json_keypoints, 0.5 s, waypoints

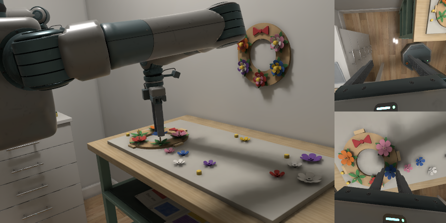R 505 -47 73, 0 0 -100, -48 -88 0, 40. L 353 475 274, 0 0 -100, 0 -100 0, 128. Base. Camera -174 -881 401, 64 73 -23, 74 -67 -9
{"right": {"points": [505.0, -46.2, 192.6, 519.6, -20.2, 72.6, 490.7, -72.9, 72.7]}, "left": {"points": [352.9, 475.0, 393.7, 352.7, 400.7, 273.9, 352.7, 548.7, 273.6]}, "base": [0.0, 0.0, 0.000]}

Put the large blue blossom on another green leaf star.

{"right": {"points": [505.3, -45.7, 183.2, 519.6, -20.2, 63.1, 491.1, -72.2, 63.3]}, "left": {"points": [353.0, 474.9, 393.7, 352.8, 400.8, 273.8, 352.8, 548.8, 273.6]}, "base": [0.0, 0.2, 0.000]}
